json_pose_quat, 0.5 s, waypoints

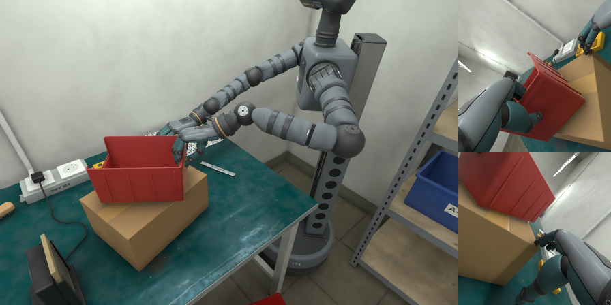R 571 256 132, 38 36 -85, 60 61 52, 96, tips 15 -12 123, 21 102 125, 4 106 125, -13 107 122, -28 104 102. L 470 441 237, 33 33 -88, -94 3 -34, 0, tips 16 -39 124, 20 -51 124, 5 -51 123, -12 -50 122, -29 -53 109. Camera 286 1009 714, 8 -79 -60, -99 -11 1
{"right": {"position": [0.571, 0.256, 0.132], "rotation": [0.111, 0.366, 0.891, 0.247], "gripper": 0.096, "thumb": [0.015, -0.012, 0.123], "index": [0.021, 0.102, 0.125], "middle": [0.004, 0.106, 0.125], "ring": [-0.013, 0.107, 0.122], "little": [-0.028, 0.104, 0.102]}, "left": {"position": [0.470, 0.441, 0.237], "rotation": [0.240, -0.695, 0.677, -0.004], "gripper": 0.000, "thumb": [0.016, -0.039, 0.124], "index": [0.020, -0.051, 0.124], "middle": [0.005, -0.051, 0.123], "ring": [-0.012, -0.050, 0.122], "little": [-0.029, -0.053, 0.109]}}

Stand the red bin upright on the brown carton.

{"right": {"position": [0.572, 0.252, 0.127], "rotation": [0.110, 0.372, 0.890, 0.238], "gripper": 0.086, "index": [0.019, 0.092, 0.127]}, "left": {"position": [0.469, 0.441, 0.230], "rotation": [0.243, -0.695, 0.676, -0.007], "thumb": [0.018, -0.077, 0.102], "index": [0.019, -0.030, 0.113], "middle": [0.005, -0.044, 0.119], "ring": [-0.011, -0.043, 0.119], "little": [-0.028, -0.051, 0.109]}}
